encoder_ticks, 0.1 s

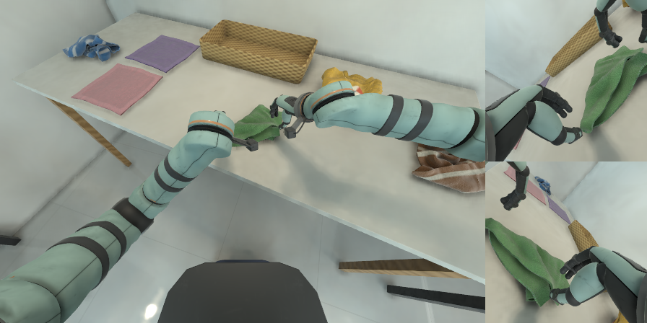R joints 79 62 -66 116 60 -65 76, 574 -105 82, 18 9 -98, 89 42 20, 29, tips 13 18 105, 17 60 106, 4 60 105. L joints 51 14 -33 120 50 -143 105, 520 56 79, 20 3 -98, -97 -11 -20, 28, tips 13 -18 105, 18 -59 105, 3 -60 105. Torso joints 153. Base. Head 0 45. Camera 200 -1 467, 51 0 -86, 0 -100 0
2945,2755,1302,3366,2735,1303,2918,29,13,18,105,17,60,106,4,60,105,2627,2204,1677,3416,2614,416,3242,28,13,-18,105,18,-59,105,3,-60,105,153,0,0,2048,2047,2556

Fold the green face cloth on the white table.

2942,2745,1302,3336,2724,1284,2946,29,13,19,105,17,60,106,4,60,105,2652,2201,1651,3364,2578,457,3256,29,13,-18,104,18,-59,105,3,-60,105,152,0,0,2048,2049,2556
